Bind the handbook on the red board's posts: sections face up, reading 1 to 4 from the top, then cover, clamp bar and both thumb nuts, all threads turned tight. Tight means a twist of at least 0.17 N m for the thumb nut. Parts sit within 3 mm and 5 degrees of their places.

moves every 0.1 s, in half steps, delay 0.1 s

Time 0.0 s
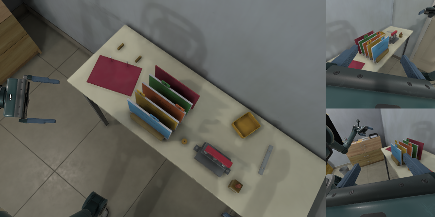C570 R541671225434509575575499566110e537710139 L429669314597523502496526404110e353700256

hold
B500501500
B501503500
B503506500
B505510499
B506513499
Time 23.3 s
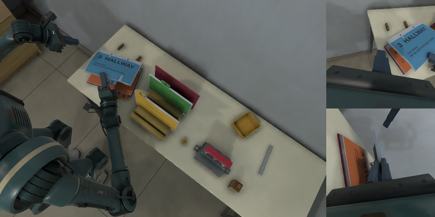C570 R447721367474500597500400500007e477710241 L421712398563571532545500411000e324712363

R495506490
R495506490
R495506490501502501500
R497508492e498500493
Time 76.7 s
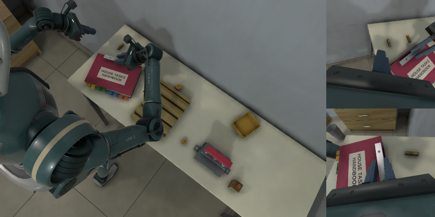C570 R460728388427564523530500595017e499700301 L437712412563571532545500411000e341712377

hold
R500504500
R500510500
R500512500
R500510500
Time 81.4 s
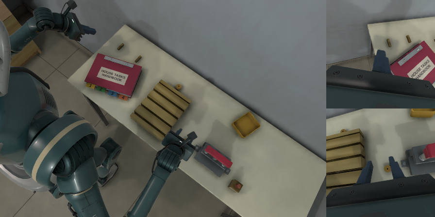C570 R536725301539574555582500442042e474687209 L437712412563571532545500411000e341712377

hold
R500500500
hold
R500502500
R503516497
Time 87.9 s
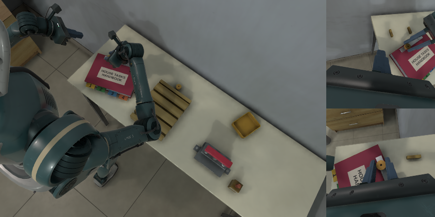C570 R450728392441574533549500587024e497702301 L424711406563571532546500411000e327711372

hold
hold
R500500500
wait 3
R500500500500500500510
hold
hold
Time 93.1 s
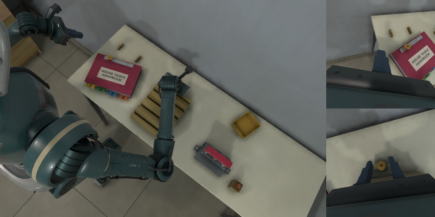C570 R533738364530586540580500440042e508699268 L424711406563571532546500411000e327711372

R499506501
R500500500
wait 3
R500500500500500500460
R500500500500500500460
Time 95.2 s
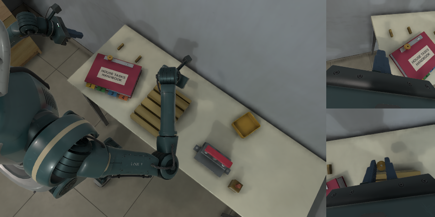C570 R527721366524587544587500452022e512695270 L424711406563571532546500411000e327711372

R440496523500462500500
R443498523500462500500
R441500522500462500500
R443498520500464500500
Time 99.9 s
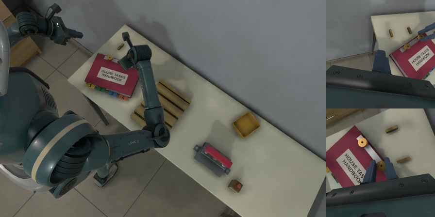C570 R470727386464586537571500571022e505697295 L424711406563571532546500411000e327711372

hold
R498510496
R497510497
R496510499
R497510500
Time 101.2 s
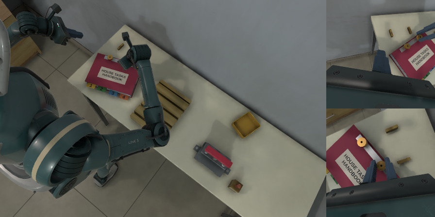C570 R469728387464586536571500570022e504697295 L424711406563571532546499411000e327711372

R500508500500500497500
R500508500
R500510500501500499500
R500512500
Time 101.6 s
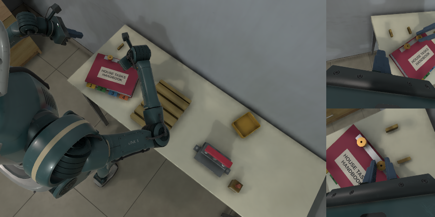C570 R469728387465586536571500570022e504697295 L424711406563571532546500411000e327710372

hold
hold
R500510500499500499500
hold
R500500500500500500500
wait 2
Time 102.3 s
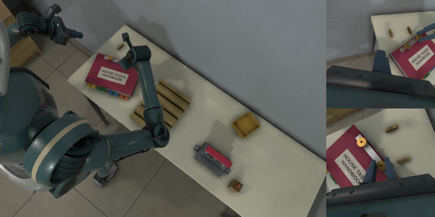C570 R469728387464586537571499570022e504698295 L424711406563571532546499411000e327711372

hold
hold
R500500500500500500512
hold
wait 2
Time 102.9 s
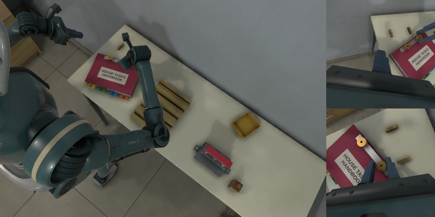C570 R469728387464586537571499570034e504698295 L424711406563571532546500411000e327711372

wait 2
Le495494506
Le478474526
Le465452546
L501498501e461440554
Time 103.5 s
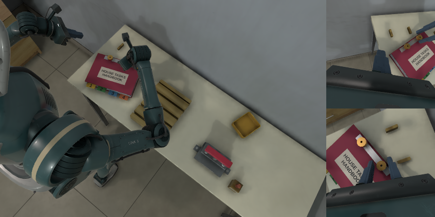C570 R469728387464586537571499570034e504698295 L424711406563571532546500411000e326708374

Le465436552
Le470434549
R500502500 Le476436543
Le480438539
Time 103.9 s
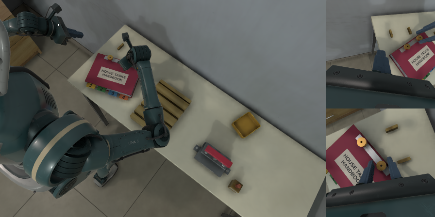C570 R469728387464586537571499570034e504697295 L425711406563571532546500411000e319695385

Le486440536
Le490444531
L499498501501500499500e491446527
Le497450524
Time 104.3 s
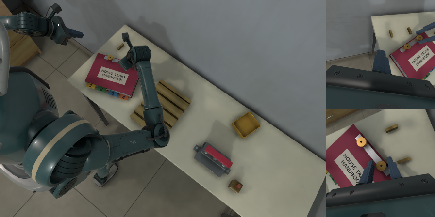C570 R469728387464586537571499570034e504697295 L424711406563571532546499411000e316683393

Le498452523
Le502454521
L501500501e502458518
Le506460517
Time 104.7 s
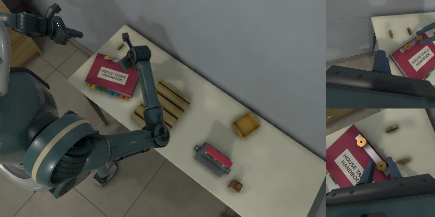C570 R469728387464586537571499570034e504698295 L424711406563571533546500411000e315673397

Le505460515
L500500500e506462514
Le506462514
Le510464512
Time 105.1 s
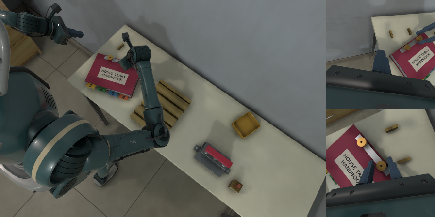C570 R469728387464586537571499570034e504697295 L424711406563571532546500411000e316664401

Le509466511
L501498499e510460512
Le512464511
Le512460511
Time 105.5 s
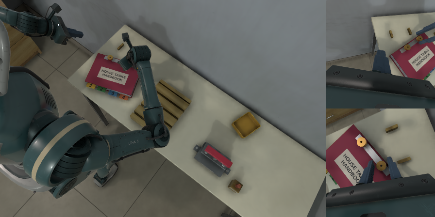C570 R469728387464586537571499570034e504697295 L424711406563571532546500411000e318656403

Le513464509
Le514460511
Re501500499 L501502499500500500530e519460509
R500498500497496497500 L508504494499494499500e526474513
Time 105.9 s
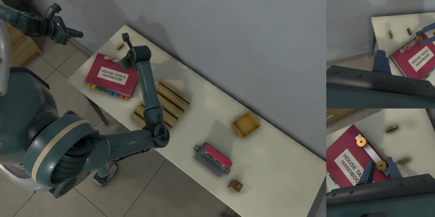C570 R469728387464586537571499570034e504698295 L424711406563571532546499411000e320648405

R501500499494492492500 L515510487497488497500
R501500499491488486500 L526518478494482495500
R501500499490484482500 L534526469491476495500
R501500499487482479500 L536530462490470493500
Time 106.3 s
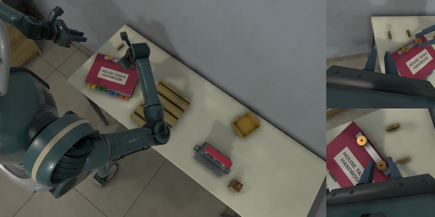C570 R470728387467589532567498574034e505696298 L427713404562570536553497415026e328647409

R503500497487480479500 L534530455488468492500e590534521
R503500497487482482500 L524526454490472493500e605490519
R501500499490486485500 L517520453491480495500e638422511
R501502499491488486500 L507516463494482495500e639404498
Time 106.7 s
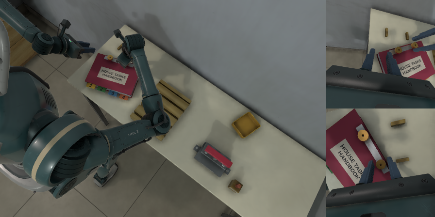C570 R470728386477595519556497583034e504691305 L434720395556571543569488429030e347652413

R503500497491486486500 L499518463494478495500e602468491
R501502499488484483500e496492513 L493526446493472493500e570548492
R501504499487482479500 L489532430490470493500e563586488
R501506499487480479500 L491532428490470493500e564586481
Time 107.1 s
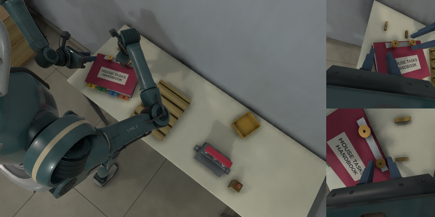C570 R471728386486599510547497588034e503688310 L434724385552570548579482441030e370646412

R504504498488482483500 L491526437491474495500e559572476
R501502499491488489500 L493520455493482496500
R500500500494494492500 L496512472496490496500
L498506487499494499500
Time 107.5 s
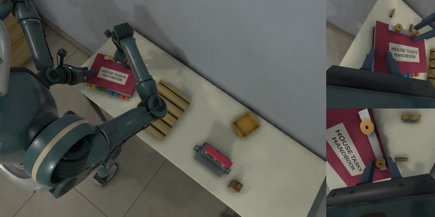C570 R471729385498600501536500593034e501685316 L432729372545572553587475458030e381661408

hold
hold
hold
R501504499 L501502501
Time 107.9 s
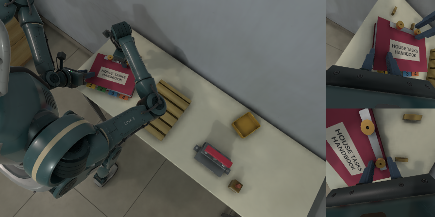C570 R471729385500600500535500594034e500685317 L432730371544572554588475461030e382663407

R501506499500492500500 L503506500
R501506499500460500500 L504510498
R500502500500424500500 L504510498
R500500500500406500500 L501508499
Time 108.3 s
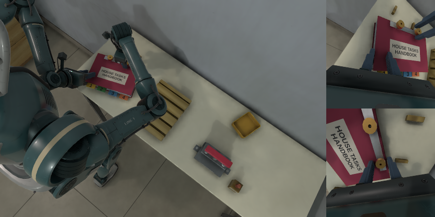C570 R471730385500600500523500597034e501684317 L432731371544572554588475461030e383664407

R500498500501402499500 L501508499
R500500500500402500500
R500500500500400500500 L500508500
R501500501500400500500e507486501
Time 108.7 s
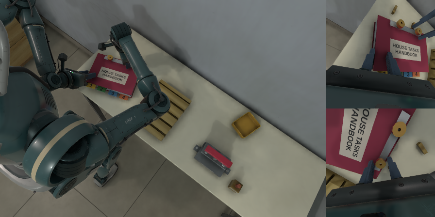C570 R471730385500600500456500590034e504680317 L433732371545571554588474461030e383665407

R500500500500402500500
R500500500500402500500
R500500500500402500500
R500500503500400500500
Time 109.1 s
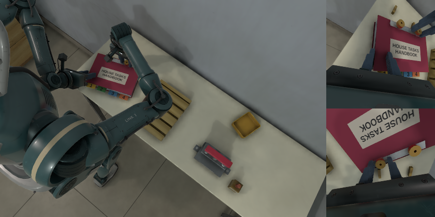C570 R471730385500600500408500538034e505676318 L433732371545571554588474461030e383665407

R501500501500408500500
R501500501500442500500
R500500500500476500500
hold
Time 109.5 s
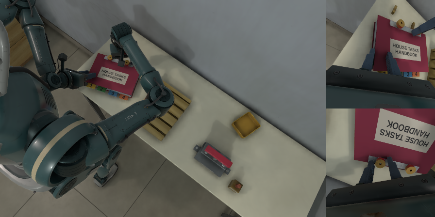C570 R471730385500600500402500479034e506673318 L433732371545571554588474461030e383665407

hold
R500500500500548500486e494516497
R500500500500592500500
R500502500499612501500
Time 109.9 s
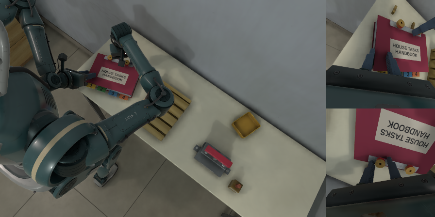C570 R471730385500600500401500488028e506674318 L433732371545571554588474461030e383665407

R499502499499612501500
R499502499499614501500
R499502499499614501496
R499502499500614500500e489524498
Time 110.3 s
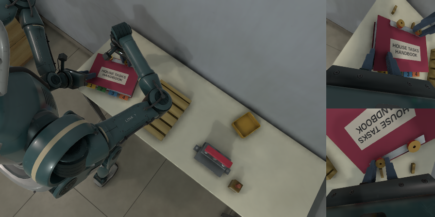C570 R471730385500600500423500564023e505677318 L433732371545571554588474461030e383665407

R499502499501614501500
R497502500500612503500
R499502501500612503500
R499502501500614503500e484528496
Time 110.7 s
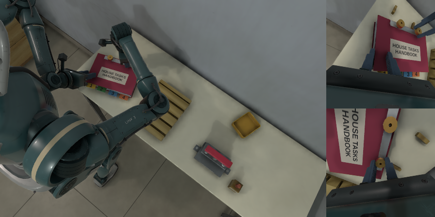C570 R471730385501600500495500600023e502682317 L433732371545571554588474461030e383665407

R499502501501614501500
R499502501500614500500
R499502501499614501500
R499504501501612501500e493512496
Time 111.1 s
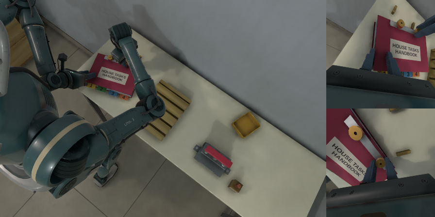C570 R471730385500600500570500572023e499687316 L433732371545571554588474461030e383665407

R499504501501614501500e500502497
R499504501501612501500e501500499
R499504501499612501500e503498500
R500504500500614503500
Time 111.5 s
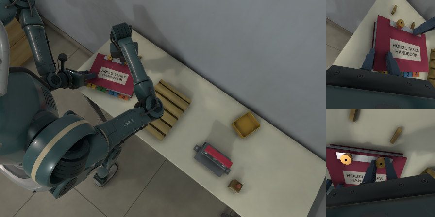C570 R471730385500600500600500498023e498688316 L433732371545571554588474461030e383665407

R500504500501614501500e501500499
R500504500500612500500 L500508500
R500504500499614501500e500498500
R500504500499614501500
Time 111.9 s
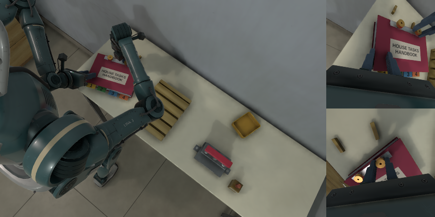C570 R471730385500600500567500426023e498688316 L433732371545571554588474461030e383665407

R500504500499614501500e503498500
R500504500500614500500e503498500
R500504500500614500500e503498500
R500504500500614503500
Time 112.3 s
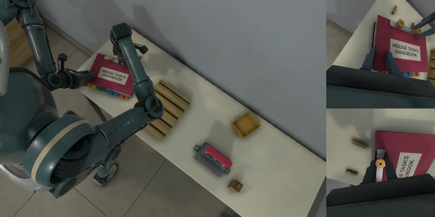C570 R471730385500600500490500400023e498688316 L433732371545571554588474461030e383665407

R500504500501604501500
R500504500500568500500
hold
hold
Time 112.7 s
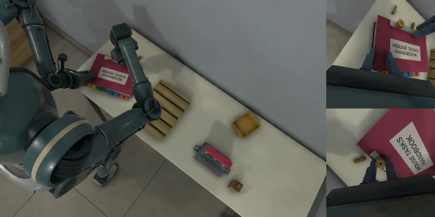C570 R471730385500600500429500430023e497691316 L433732371545571554588474461030e383665407

hold
R500504500500454500510
R500504500500410500508
R500502500500388500500
